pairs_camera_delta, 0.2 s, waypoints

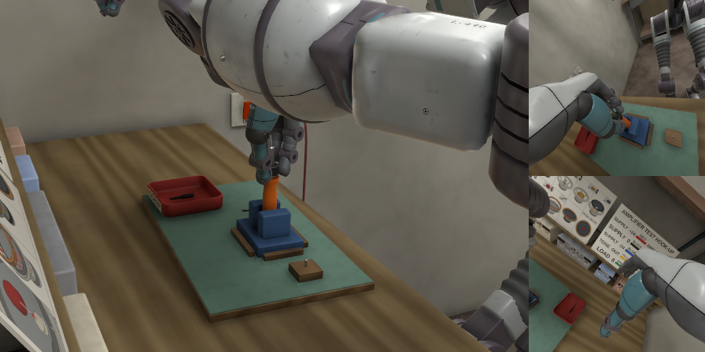R -162 -261 1015, -2 93 37, -84 19 -51, 119, tips 21 -14 152, 30 130 154, 6 130 155. L 7 -15 916, -1 93 38, -46 33 -82, 15, tips 23 -39 153, 34 -74 154, 9 -75 154. Camera 451, 2 -93 -37

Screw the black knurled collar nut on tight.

R: position x=+1 y=+0 z=-1 | L: position x=+0 y=+0 z=+0 rotation rx=-0.4 ry=-3.3 rz=-1.2 grip=+1 thumb thumb_x=-1 thumb_y=+0 thumb_z=+0 index index_x=+0 index_y=+0 index_z=+0 middle middle_x=+0 middle_y=-1 middle_z=+0
